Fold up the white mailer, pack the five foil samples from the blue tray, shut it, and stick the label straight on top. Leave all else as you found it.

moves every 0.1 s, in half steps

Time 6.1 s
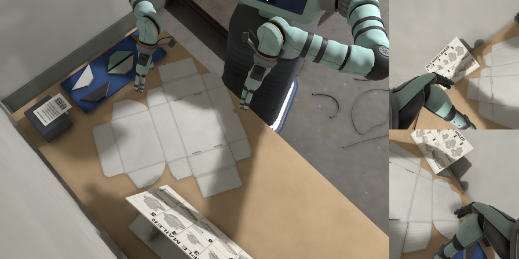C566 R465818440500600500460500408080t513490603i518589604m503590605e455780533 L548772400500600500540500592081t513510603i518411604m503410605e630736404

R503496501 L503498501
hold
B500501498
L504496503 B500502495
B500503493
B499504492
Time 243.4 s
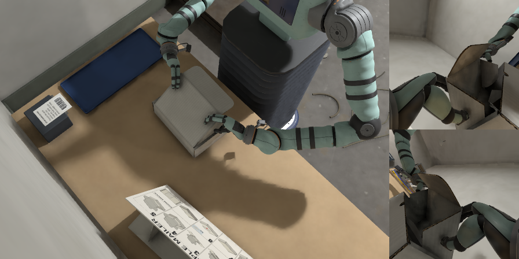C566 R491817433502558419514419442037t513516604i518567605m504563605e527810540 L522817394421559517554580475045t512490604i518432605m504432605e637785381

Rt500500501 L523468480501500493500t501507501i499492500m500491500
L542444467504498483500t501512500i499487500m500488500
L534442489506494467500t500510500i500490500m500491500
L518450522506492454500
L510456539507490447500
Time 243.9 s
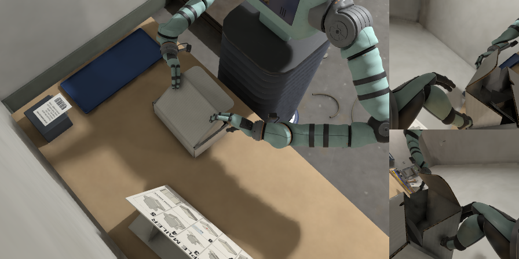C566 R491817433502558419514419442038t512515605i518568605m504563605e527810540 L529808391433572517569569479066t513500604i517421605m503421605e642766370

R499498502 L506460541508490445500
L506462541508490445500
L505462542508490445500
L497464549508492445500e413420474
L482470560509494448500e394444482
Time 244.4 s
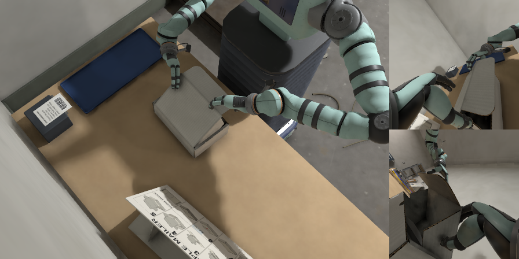C566 R490817433502558419514419442038t512515605i518568605m504563605e527810540 L532799402474595519596527492068t512501604i517421605m503420605e625739359

L458486574505496465500e378486492
L435502581501498483500e371522504
L424510585e374542517
L426516579e388546528
L452524554
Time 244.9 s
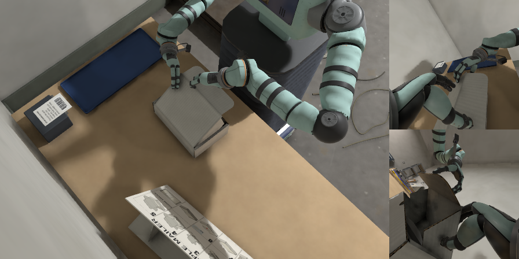C566 R490817433502558419514419442038t512515605i518568605m504563605e527810540 L516799425497598521600505495068t512501604i517421605m503420605e591743361

R497494503500498500500 L480532525499500504500
R466484514504494501500 L495530506500500510500
R432476520510490500500 L500520500502500514500
R425492494521478499500t500497499m500503500 L501510498
R430512462533468501500t500496499i500501500m500504500
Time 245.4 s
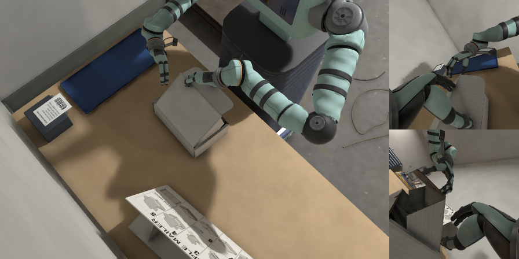C566 R479815435510565425520424437037t513515605i518566605m504564605e510806540 L513806428490597522599511495069t513502604i518420605m503420605e590752364

R436520446540466501500 L500500500
R440522441540466501500
R442524441540466501500t500499500
R454524440540466501500 L503498500500500503500
R489530434532474502500 Lt499498501i500500501
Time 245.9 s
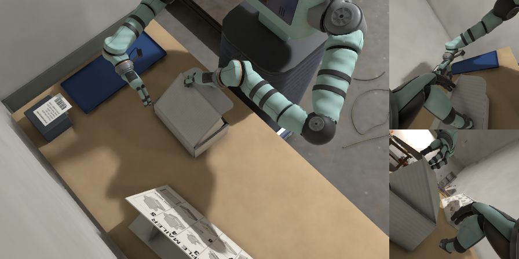C566 R463824420530586459543450425043t513511604i518567605m504567605e480788511 L512806428489597521599512495069t513502604i518420605m503420605e591753364

R525540428522484502500
R555546431512492502500
R571544444 L503498503500500503500m500501500
R560534476 L504504501500500516500t500493500i500504500m500503500
R539522509500502503500 L504510498500500528500
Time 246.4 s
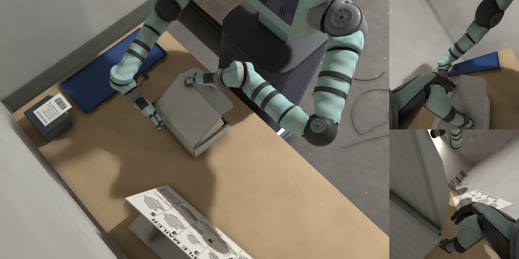C566 R476835405533590471550457424043t513511604i518567605m504567605e486785491 L513806427484596522598517495067t513500605i517421606m503421605e593756364

R525510520 L503510497501500534500
R516502515 L498508496502500532500t499495500i500503500m500503500
R508498509 L493508489501500527500m500501500
L487508484501500518500t499505499i500496499m500497500
L481508482t498506499
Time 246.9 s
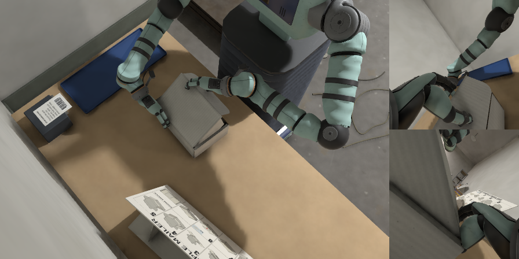C566 R479837408532590471550458424043t512511604i518567605m504567605e487789497 L511809425462589523591540496061t515498605i517424606m504423605e605769367

L478506485499500502500t496506499i500496500
L480508487498500496500
L483512486498500493500t494501500
Rt502500501 L488518490499500492500t493499500
L492520494499500492500t492497500e478490498
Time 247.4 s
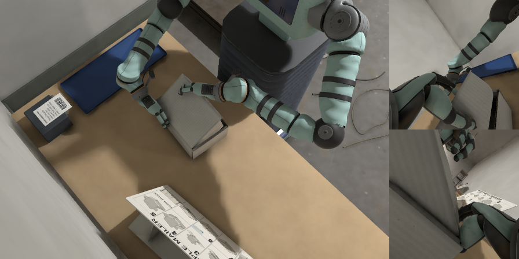C566 R479837407532590471550458424043t512511604i517567605m504567605e487789497 L506812422465591523593537496073t516505604i517420606m503421605e601767366

L500522500498500499500e493506502
Rt501500500 L506522502498500506500t492495501
L507522503500502510500t492495501
L509522505500502510500t493494501
L509522505499500507500t495494500
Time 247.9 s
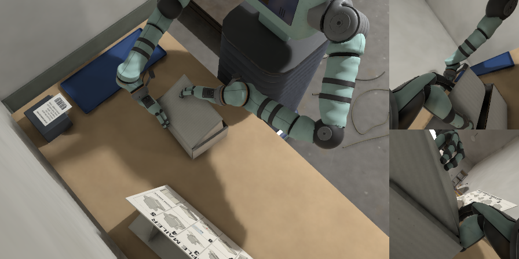C566 R479837407532590471550458424044t513511605i517568605m504567605e486789497 L507818422463590523592539496071t511503605i518419606m503421605e603772368

L506520505499500504500t496494500
L505512504i500502500
Lt498495500i500503500
Li500504500
Rt501500500i501500501 L499500502
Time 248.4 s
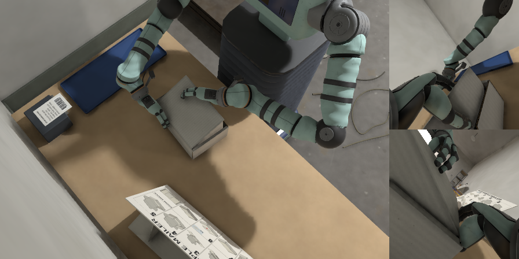C566 R479837407532590471550458424044t513511605i517568605m504567605e486789497 L508821423461589523591541496070t510501604i518418605m503419605e606776370

L500500503498498499500t499495500i500505500
L506494512494484488500i500505501m500502501
L508490522490472474500t500495501i500505501
L508490525489466468500
R502498501 L507492523490466471500i500506501m500503500
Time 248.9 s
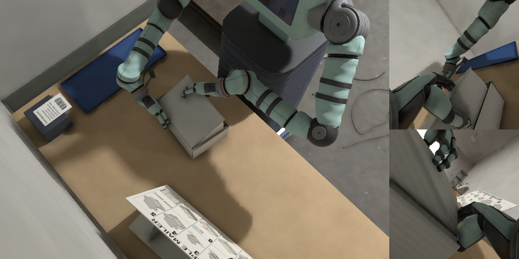C566 R479837407532590471550458424044t513511605i518568606m504567605e487789497 L509820425469594513595530508067t510499604i518419605m503419606e600779373

Rt499500499i500500499 L507504521491476480500t502502500m500504500
Rt499500500 L509516518490486487500t502504500e476520524
Ri499500499 L512522514492492494500m500503500e488514518
L511524509495498496500e497514513
L508524506495500496500e500512510
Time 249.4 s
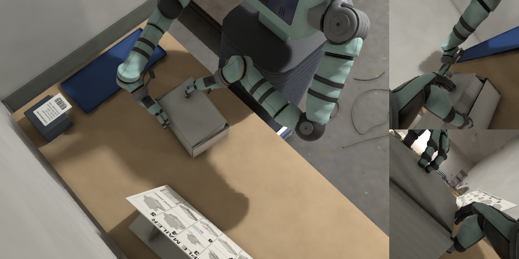C566 R479837407532590471550458424044t513511605i518567605m504567605e487789497 L511823429480598502595520523067t512501605i517423605m503420605e595784379

L506522505i501501501e498510509
L505518504498500499500e501506506
L503518503i500499500e501506506
L503512503i500498500e499502504
L503508503500500500500i500497499e500500503
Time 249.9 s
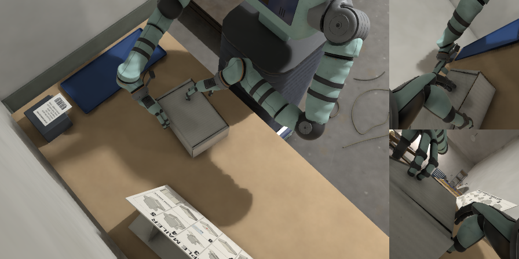C566 R479837407532590471550458424044t513511605i517567605m504567605e487789497 L512828429480598499596519522068t512501605i518423606m503420605e595786381

L502508501i500498499
R500496500 L502504501
R492494494 L502492501m501504501
R484492487 L502476501m501505501
R489492491 L503452503m501502500
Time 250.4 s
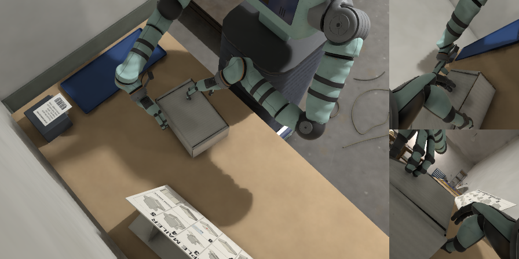C566 R477836406532590471549458424044t513511605i517567605m504567605e486787494 L512827429481598499596519522067t512501605i518421605m504422605e595786381

L508438506m500499500e488486490
L507456508m500497500
hold
L502494501
hold
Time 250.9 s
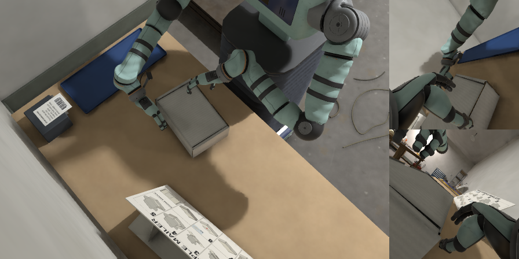C566 R477836406532590471550458424044t513511605i517567605m504567605e486787494 L513818430481598500596519522068t512501605i518421605m504420606e594784380

R499488502 L504492498t500499500i500504501m500502500
R491448505 L516456493498508499500t500494500i500510501m500508500
R480404512 L531418481498520499500t500490500i500511500m500512500
R472388521496508502500e459478551 L539410457498536499500t500491500m500506500e540398422
R463394530492516501500 L543418434497548497500t500493500i500502500m500505500
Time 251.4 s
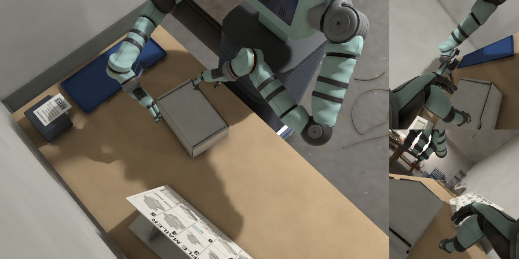C566 R473822407531590470549458424044t513511605i517568605m504567605e480785502 L517807427481598501598518512052t513494605i518431606m504429606e598772370

R453412542483530502500 L545420425498552496500t500498500i500501500
R445432553476544504500 L544422423498554496500t500498500
R440446559473550504500 L544420423498554496500i500503499
R438454561473550504500 L541418423498552496500t501488499i499509499m500505499
R440458559472552506500 L538416420500550497500t500500499i500501500m500501500e561414508
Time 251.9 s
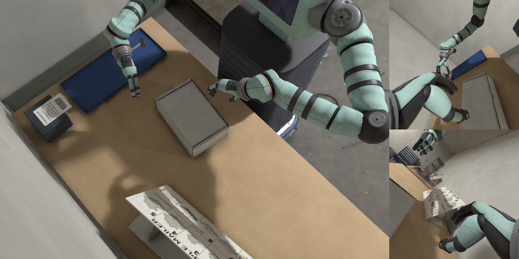C566 R457801421509583444519444420044t513511605i517568605m504567605e479788527 L531784404487599505590514459041t513488605i518435605m504433605e621733358

R442462556472552506500 L535422425501548498500t500501500i500497501
R443462555474552507500 L524450455503532500500t500505500
R442460553474552507500 Li500497500
R441460555474552507500e557542518 L501496498
R441460555474554507500e570554490
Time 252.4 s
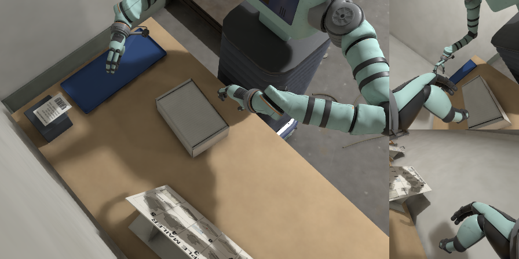C566 R440790435474566430487426434044t513511605i517568605m504567605e492796540 L535774394489599509578514439044t513489605i518432606m504433606e628728360

R442460553472554506500e579558463
R442460553472554506500e581554437
R440462552474554507500e579544417
R444466550477552507500e568530409
R466480532486534504500e544516435
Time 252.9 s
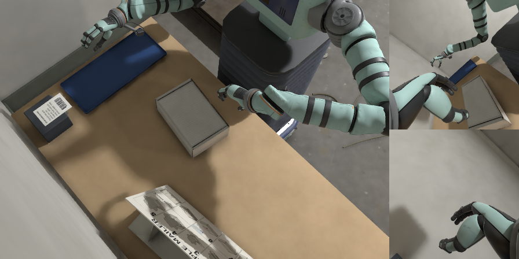C566 R423779449438547438467412466044t513511605i517568605m504567605e510808524 L535774394489599509578514439044t513489605i518432605m504433606e628728360

Re518506471
hold
hold
hold
R500498503
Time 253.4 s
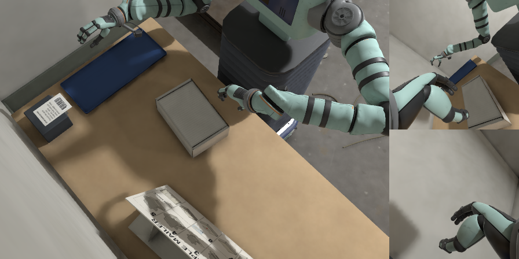C566 R421779450434546440466411469044t513511605i517568605m504567605e513809521 L535774394489599509578514439044t513489605i518432605m504433606e628728360

L504496501
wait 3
Ri500501501
Rt500495500i499506501m500490496
Rt500488501i497514501m500476483
Rt500482499i496518498m501471467
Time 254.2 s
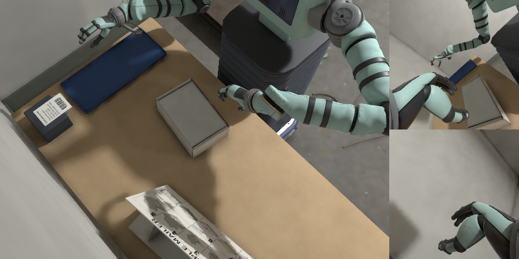C566 R421779450434546440466411469047t512506605i516575606m503556599e513809521 L536774394489599509578514440044t513489605i518432605m504433606e628728360

Rt500484498i496514497m502480464
Ri498508498m501492478
hold
Rm500500496
hold
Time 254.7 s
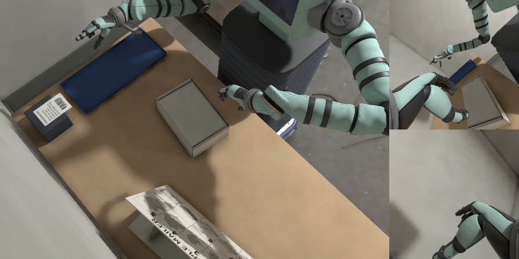C566 R421779450434546440466411469060t512490603i513589604m505536565e513809521 L536774394489599509578514440044t513489605i518432605m504433606e628728360

hold
R502500501 L502502501
R502512501e494512511 L502512501e498528496
R502530501e488530518 L500528503e497552495
R499544502e486542517 L499542502e496566492
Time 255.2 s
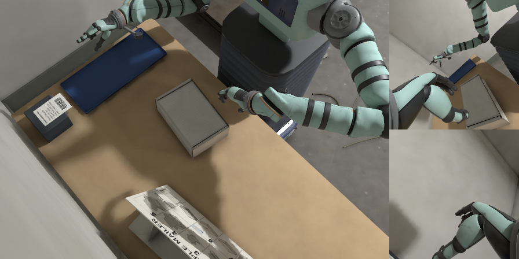C566 R421783450434546441466411469060t512490603i513589604m505536563e512812523 L536778394489599509578514440044t513489605i518432605m504433606e628733359

R499550502e489544517 L500550500e498568493
R500548500500500500500e490542515 L502546501e498562493
R500540503e492542509 L500538503e495552493
R502538504e492542507 L500538503e495550493
R503536503e493542505 L503538503e496550492
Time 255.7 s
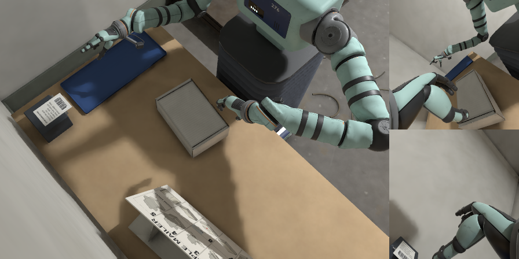C566 R421795450434546441466411469060t512490603i513589604m505536563e510824527 L535790393489599509578514440044t513489605i518432605m504433606e628750357

R502536501e492542504 L502536501e496550492
R500536500e492542504 L502536501e496548492
R502534501e492542504 L500534503e496548492
R502530504e492542504 L502532504e496546492
R502522504e489542501 L503526503e496544492
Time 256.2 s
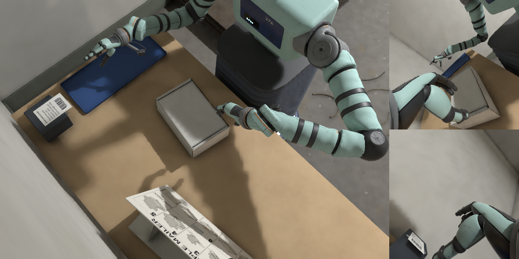C566 R421807450434546441466411469060t512490603i513589604m505536563e508836528 L535802393489599509578514440044t513489605i518432605m504433606e627763356

Re487532500 L503512503e498532493
R502498501499500502500 L503498503e497514497
hold
L502498504
hold
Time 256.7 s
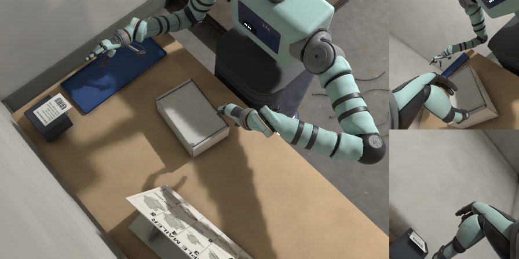C566 R421808450434545440466411469060t512490603i513589604m505536563e506840528 L536803394489599509578514440044t513489605i518432605m504433606e628766355

hold
R475524477t500510501i500495501
R448550453t500516501i500489501
R439558445t500515501i500487501
R439558448t500512500i500486500
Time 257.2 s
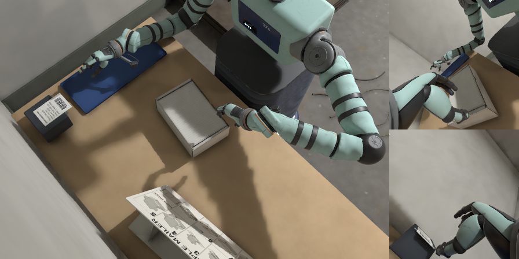C566 R412817442434545440467411470041t512503604i513579605m505536563e500838523 L536803394489599509578514440044t513489605i518432605m504433606e627766355

R451548456t500513500i500487500
R464536466t500514500i500487500
R473524476t500512500i500487500
R481514485t500501500i500496500
R491506492t502514496i502484496m500500498
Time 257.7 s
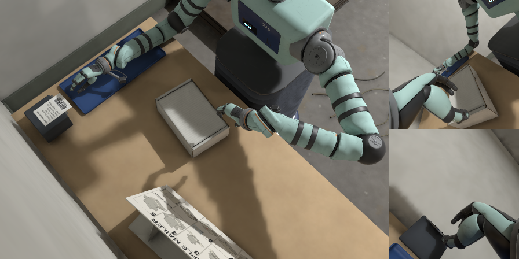C566 R402826433434545440467411470017t512519605i513561605m505536563e492834516 L536803394489599509578514440044t513489605i518432605m504433606e628766355

Rt500501500i500497500m500501500
Rt500507499i500493499m500500499
Rt501518494i502483494m500500498
R498500499t500501500i500499500m500500501
R484506485t500494502i499507502m500500501
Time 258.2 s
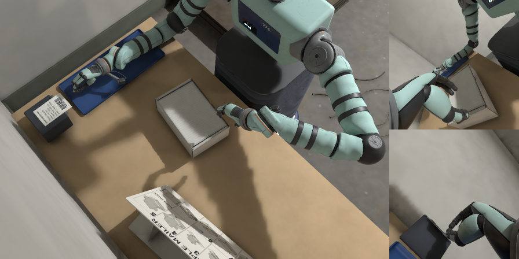C566 R401827433434545440466411469000t513534601i515545601m505536561e491834515 L536803394489599509578514440044t513489605i518432605m504433606e627766355

R469512472
R464510468
R465504470
R475500477
R487496487t500499500
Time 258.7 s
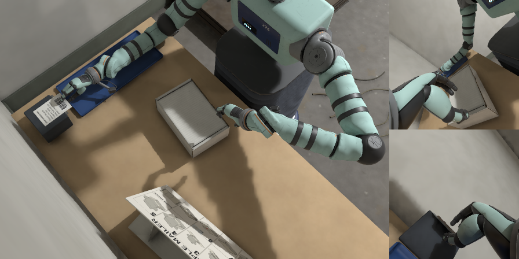C566 R392830424434545440466411470011t513523605i513556605m505536562e482828507 L536803393489599509578514440044t513489605i518432605m504433606e627766355

R495494496
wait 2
R502498501
Rt500503500i500499500
Rt500506500i500497500
Ri500496500
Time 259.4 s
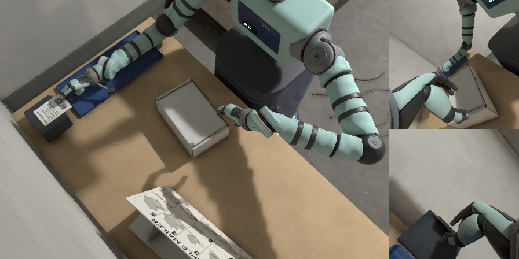C566 R391830424434546440466411469009t513525605i513555605m505536562e482827506 L536803394489599509578514440044t513489605i518432605m504433606e628766355

Rt500505500
Rt500505500i500496500
Rt499505500i500496500
Rt499505500i500496500
Rt500505500i501496500
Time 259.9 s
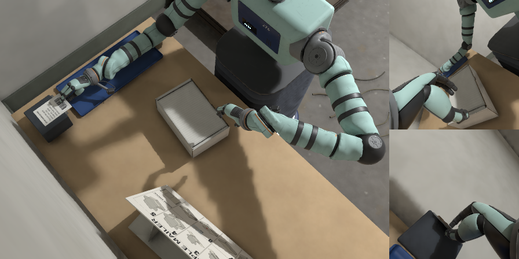C566 R391830424434546440466411469000t513531605i513550605m505536562e482827506 L536803394489599509578514440044t513489605i518432605m504433606e628766355

Rt500505500i500496500
Rt500502500i500499500
Rt501505498i501495498
Rt501509496i501491496m500500497
Rt501509496
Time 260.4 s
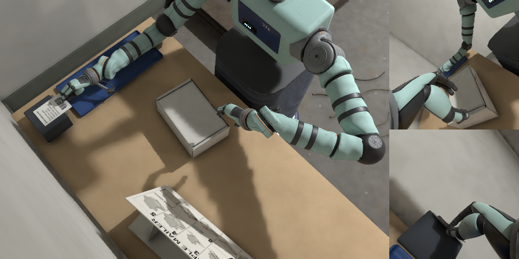C566 R391830424434545440466411469000t513536604i513548605m505537562e482827506 L536803394489599509578514440044t513489605i518432605m504433606e627766355

Rt501510496i502489496
Ri502488496m500500497
hold
Rm500500497
hold
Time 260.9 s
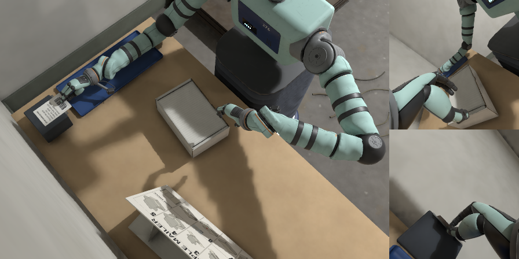C566 R391830424434545440466411470000t513537604i513547605m505537557e482827506 L536803394489599509578514440044t513489605i518432605m504433606e627766355

Rm500500497
Re504500488
hold
Rm500501498e507502485
Re509504482
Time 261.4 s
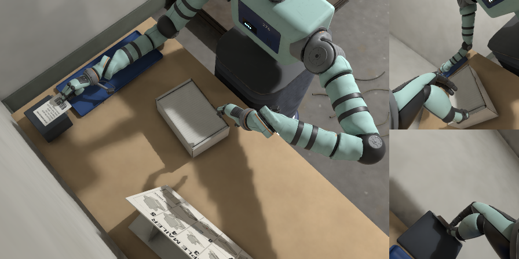C566 R391830424434545440467411470000t513537604i513547605m505537554e483827505 L536803394489599509578514440044t513489605i518432605m504433606e628766355

hold
R503498503e507504488
R510494510e511508499
R521488519
R536478534
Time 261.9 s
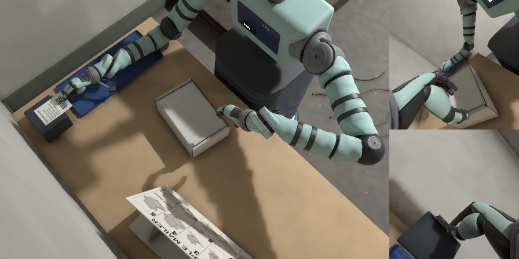C566 R394829426434546441466411469000t513538604i514547605m505538553e486830505 L535803393489599509578514440044t513489605i518432605m504433606e628766355

R548464546
R551454551
R555446552
R562436547
R572430538497500500500
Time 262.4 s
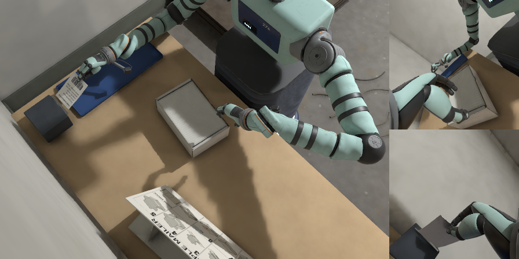C566 R410815439434546441466411469000t513538604i514546605m505538553e491833526 L536803394489599509578514439044t513489605i518432605m504433606e627766355

R590442519499504502500
R605460500497506503500e561530498
R611472489496508505500e577536477
R612474485497508503500e589536466
R611474487497508503500e579526471
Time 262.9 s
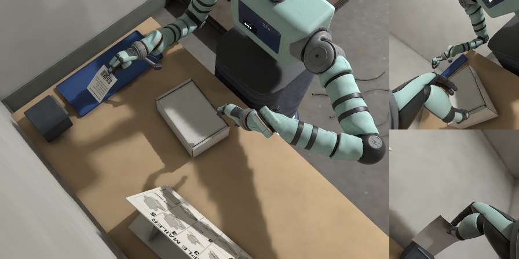C566 R438806438429544444466410473000t513538604i514546605m505538553e508841526 L536803394489599509578514439044t513489605i518432605m504433606e627766355

R611474487497508503500e560514489
R611476487497508503500e538506497
R604478489497508503500e523504500
R565484496e508502499
R521492499499502502500e498500499
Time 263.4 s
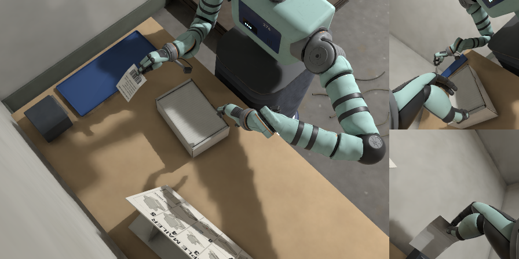C566 R462801435425541449466409477000t513538603i514546605m505538553e519843525 L536803394489599509578514439044t513489605i518432605m504433606e627766355

R503496500
hold
hold
B497507496
B492520490
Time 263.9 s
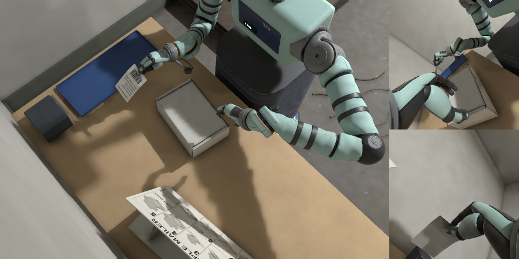C566 R462802435424541449466409477000t513538603i514546605m505538553e520843524 L536803394490599509578513439044t513489605i518432605m504433606e628766354

L508498499499500502500 B487534484
B483544480
B480550477
B479553475
B481551475
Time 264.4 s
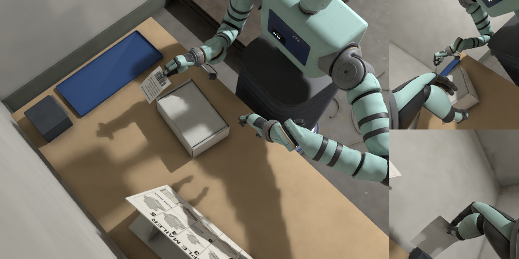C566 R485801432420541456465409480000t513538603i514546605m505538553e546843517 L555803384490599510572514433044t513489605i518432605m504433606e641766339

B483544479
B487534484
Rt501508497i502489495 B492521490
hold
hold
